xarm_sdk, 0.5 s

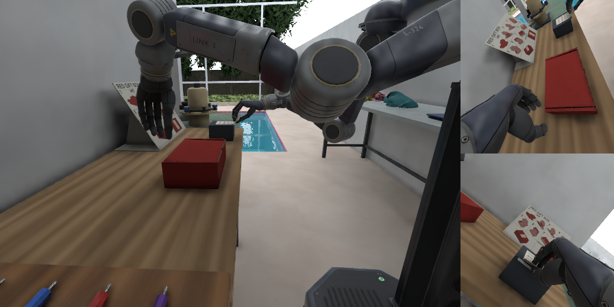R 544 -440 868, 61 11 -79, 77 14 62, 0, tips 15 44 123, 21 57 125, 4 56 125, -13 53 122, -27 54 110. L 670 109 940, -4 8 -100, -50 86 9, 36, tips 15 -21 125, 21 -72 126, 4 -73 126, -12 -73 122, -27 -76 109. Base. Camera 462 631 1064, 10 -94 -32, -99 -10 -1
right.set_servo_cartesian([544.3, -439.7, 867.6, 141.7, -0.1, 100.4])
right.set_gripper_position(0)
right.move_thumb(15.1, 43.9, 123.3)
right.move_index(20.8, 57.0, 124.8)
right.move_middle(4.0, 56.0, 125.3)
right.move_ring(-12.6, 53.2, 121.8)
right.move_little(-27.3, 53.9, 109.5)
left.set_servo_cartesian([669.8, 108.6, 940.3, 174.9, 0.0, -149.7])
left.set_gripper_position(319)
left.move_thumb(14.7, -21.3, 124.6)
left.move_index(21.1, -72.3, 125.5)
left.move_middle(4.2, -72.5, 125.7)
left.move_ring(-12.1, -73.3, 122.0)
left.move_little(-27.1, -75.5, 109.1)
base.move(0.0, 0.0, 0.0)

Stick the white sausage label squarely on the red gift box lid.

right.set_servo_cartesian([539.8, -440.0, 914.6, 141.9, -0.2, 100.3])
right.move_thumb(16.4, 52.7, 120.1)
right.move_index(21.0, 49.7, 122.2)
right.move_middle(4.1, 51.7, 123.0)
right.move_ring(-12.1, 51.2, 120.6)
right.move_little(-27.3, 54.0, 109.5)
left.set_servo_cartesian([669.7, 108.5, 940.5, 174.9, 0.0, -149.7])
left.set_gripper_position(323)
left.move_thumb(14.8, -21.0, 124.6)
left.move_index(20.9, -72.5, 126.0)
left.move_middle(4.3, -72.7, 125.8)
left.move_ring(-12.2, -73.2, 122.0)
left.move_little(-27.2, -75.6, 109.0)
base.move(0.0, 0.1, 0.0)
